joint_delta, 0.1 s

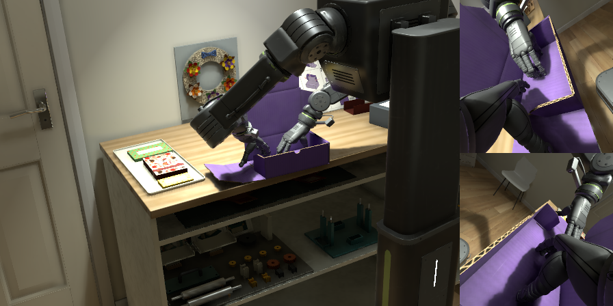R joints 54 31 -98 87 77 -28 -30, 420 -23 854, 1 1 -100, 15 99 2, 75, tips 13 -5 104, 18 83 105, 3 83 105, -10 83 102, -23 83 89. L joints 33 37 -62 90 63 -53 -32, 449 118 868, -4 13 -99, -32 94 14, 81, tips 13 31 89, 18 -110 90, 3 -111 91, -10 -111 88, -25 -104 71. Torso joints 881. Base. Camera -881 991 1597, 79 -47 -40, -53 -84 -7

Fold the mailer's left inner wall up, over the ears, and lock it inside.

R499496496491502493497485t497500500i499501500m501492501r500499500l500501499 L537522506412677447204500t500500500i500500500m500500500r500500500l498498496 B500500500
